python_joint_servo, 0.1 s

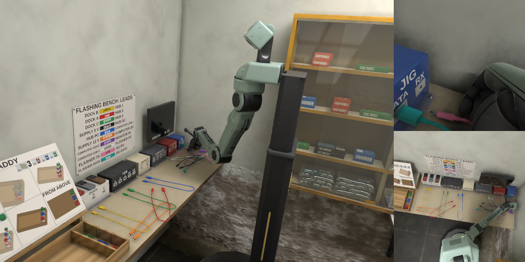R joints 47 22 78 -13 -58 58, 551 -515 -3, 43 -2 -90, -6 -100 0, 12, tips 23 33 128, 24 75 130, 8 52 89, -13 48 80. Torso joints 604. Base. Camera -183 1369 817, 33 -89 -31, -93 -37 7
arm.servo_j([0.818, 0.382, 1.359, -0.235, -1.010, 1.019])
arm.gripper.move(0.012)
arm.move_thumb(0.023, 0.033, 0.128)
arm.move_index(0.024, 0.075, 0.130)
arm.move_middle(0.008, 0.052, 0.089)
arm.move_ring(-0.013, 0.048, 0.080)
torso.move(0.604)
base.move(0.000, 0.000, 0.000)

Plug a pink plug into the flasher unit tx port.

arm.servo_j([0.818, 0.383, 1.358, -0.234, -1.012, 1.018])
arm.gripper.move(0.016)
arm.move_thumb(0.022, 0.032, 0.128)
arm.move_index(0.023, 0.082, 0.131)
arm.move_middle(0.007, 0.052, 0.090)
